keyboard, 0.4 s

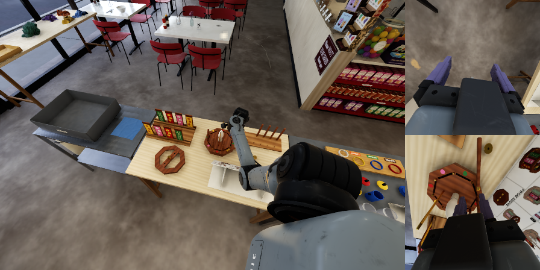R 202 821 562, -3 100 -1, 36 0 -93, 32. L -175 731 -179, -17 98 7, 41 0 91, 94. Base. Head -66 55. Camera 991, 0 82 57, 100 0 0

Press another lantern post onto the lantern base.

R> d12 r36 w8
